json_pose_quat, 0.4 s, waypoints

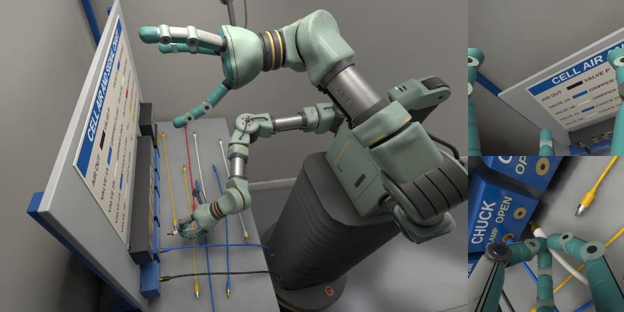R 676 21 930, 75 -1 -67, -67 0 -75, 2, tips 0 -7 145, 10 4 146, -9 3 146. L 655 42 1535, 98 0 -17, 0 -100 0, 142, tips 0 82 147, 71 -41 147, -71 -41 147. Base. Camera 639 403 1732, -19 -65 -74, -98 20 8
{"right": {"position": [0.676, 0.021, 0.930], "rotation": [0.287, -0.646, 0.645, -0.291], "gripper": 0.002, "thumb": [0.000, -0.007, 0.145], "index": [0.010, 0.004, 0.146], "middle": [-0.009, 0.003, 0.146]}, "left": {"position": [0.655, 0.042, 1.535], "rotation": [0.001, -0.766, 0.001, -0.642], "gripper": 0.142, "thumb": [0.000, 0.082, 0.147], "index": [0.071, -0.041, 0.147], "middle": [-0.071, -0.041, 0.147]}, "base": [0.000, 0.000, 0.000]}

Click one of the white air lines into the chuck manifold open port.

{"right": {"position": [0.683, 0.021, 0.930], "rotation": [0.300, -0.640, 0.640, -0.302], "gripper": 0.000, "thumb": [0.000, -0.005, 0.144], "index": [0.003, 0.001, 0.142], "middle": [-0.002, 0.001, 0.142]}, "left": {"rotation": [0.002, -0.766, 0.001, -0.642]}}
